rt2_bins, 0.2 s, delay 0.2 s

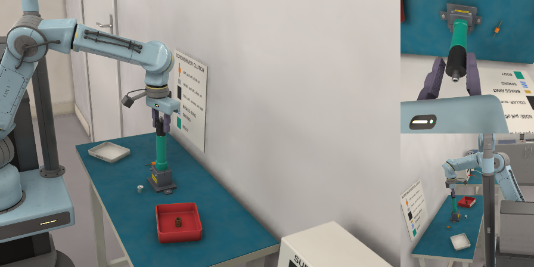R 286 459 201, -1 0 -100, -94 -34 1, 37. Base. Camera 1323 72 669, -81 42 -41, 44 90 3

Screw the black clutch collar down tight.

0 132 125 128 129 128 205 125 128 128 128
